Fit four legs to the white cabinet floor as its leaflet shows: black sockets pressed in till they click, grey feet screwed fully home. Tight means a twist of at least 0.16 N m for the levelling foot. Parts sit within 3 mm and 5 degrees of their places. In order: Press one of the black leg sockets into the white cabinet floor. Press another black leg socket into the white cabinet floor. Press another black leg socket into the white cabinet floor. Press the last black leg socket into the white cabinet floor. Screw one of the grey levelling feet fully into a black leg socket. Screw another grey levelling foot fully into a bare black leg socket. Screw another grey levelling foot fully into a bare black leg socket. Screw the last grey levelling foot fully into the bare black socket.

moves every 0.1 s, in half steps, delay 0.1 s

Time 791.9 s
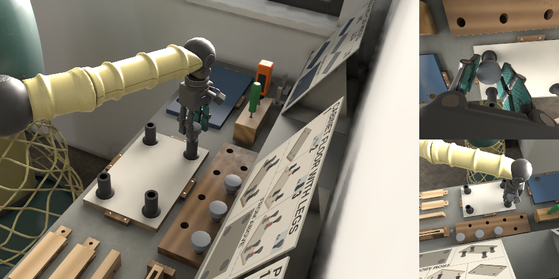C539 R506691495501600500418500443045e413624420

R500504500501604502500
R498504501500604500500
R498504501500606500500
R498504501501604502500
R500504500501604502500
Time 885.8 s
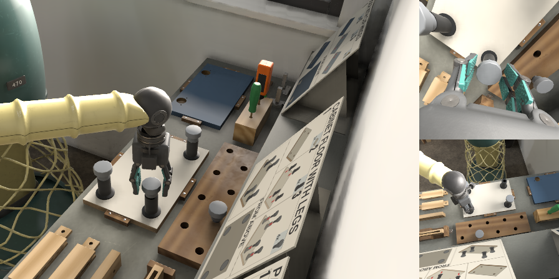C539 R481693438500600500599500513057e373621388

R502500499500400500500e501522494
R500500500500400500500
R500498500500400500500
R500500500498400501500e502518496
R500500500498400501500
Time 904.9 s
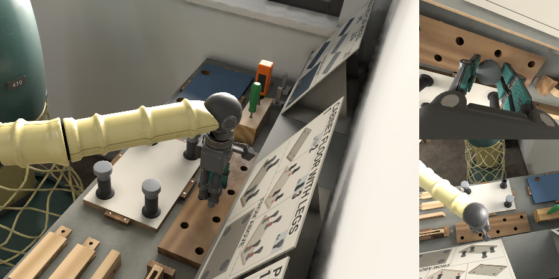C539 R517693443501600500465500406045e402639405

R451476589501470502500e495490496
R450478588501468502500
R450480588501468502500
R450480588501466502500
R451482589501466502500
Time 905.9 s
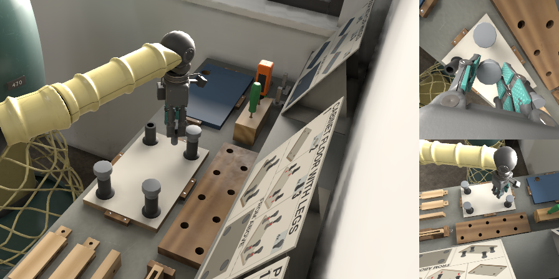C539 R490683491501600500524500403045e405633408

R451492587500468500500e523494525
R457496577501466502500e522498524
R464500563501468502500e521504522
R474504543501474502500
R484506526501480502500
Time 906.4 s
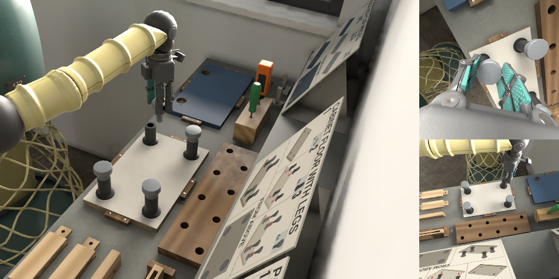C539 R478682512501600500552500414045e410633414

R494504512500488500500
R498502504500496500500
hold
hold
R492502489
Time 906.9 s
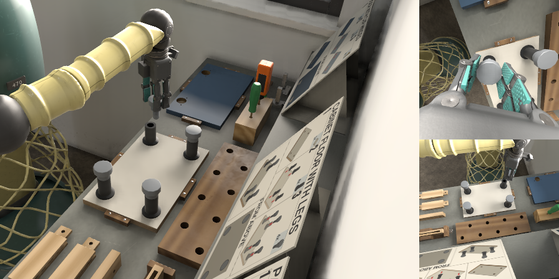C539 R477682514500600500558500418045e411634415

R484506477
R483508476
R487508482
R494510492
R496510498
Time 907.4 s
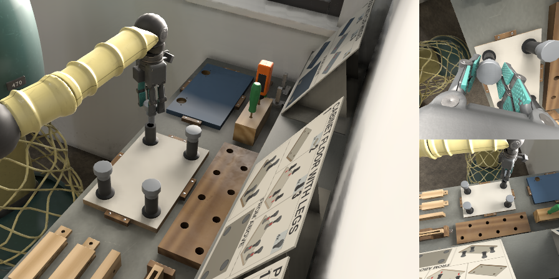C539 R474684509500600500558500418045e407635410

R498512501
R500514500
hold
R500502500
hold
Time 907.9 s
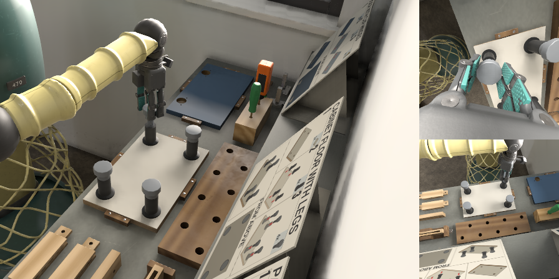C539 R473687509500600500558500418045e407636410

hold
R501512502
R500520500
R500520500
R500512500500502500500
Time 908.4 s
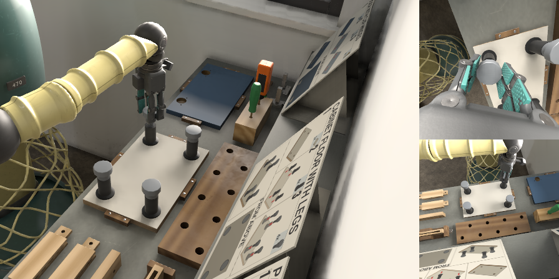C539 R474691509500600500558500418045e407638410

R500506500500512500500
R500502500500526500500e500502500
R500502500500558500500
R500502500500586500500e498488501
R500504500500598500500
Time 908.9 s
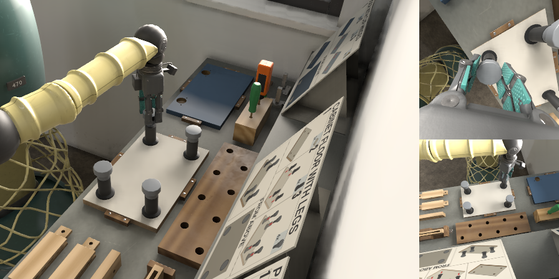C539 R473691509500600500519500402045e406637410

R500504500500598500500e498486501
R500504500500600500500
R500504500500600500500e500486503
R500504500500598500500
R500504500500600500500
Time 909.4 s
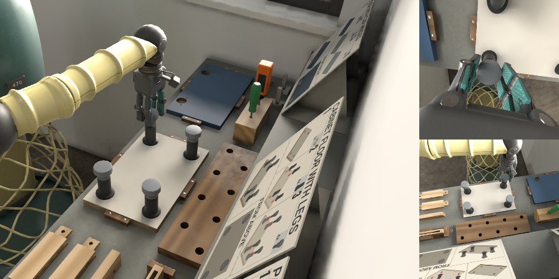C539 R473691509500600500433500426045e406632410

R501504502500600500500e500486503
R501504502500598500500
R500504500503600500500
R500504500502602499500e496482501
R500504500500604500500
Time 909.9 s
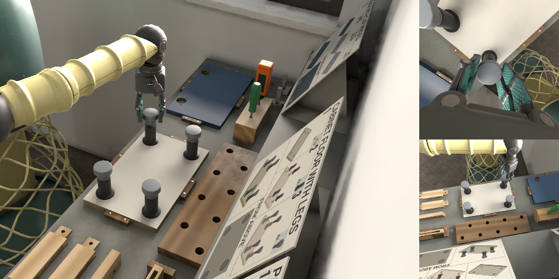C539 R473691509500600500401500512045e405626411

R501504502500606500500
R501504502502604499500e497480502
R500504500502604499500
R500504500502604499500
R501504502500604500500e496476505
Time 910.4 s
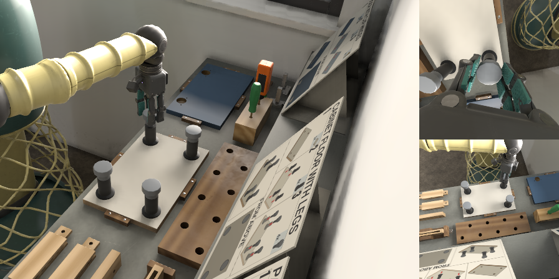C539 R473691509500600500456500590045e404619412

R500504503500606500500
R498504501502604499500
R498504501502604499500
R501504502500604500500e497474510
R501504502500604500500
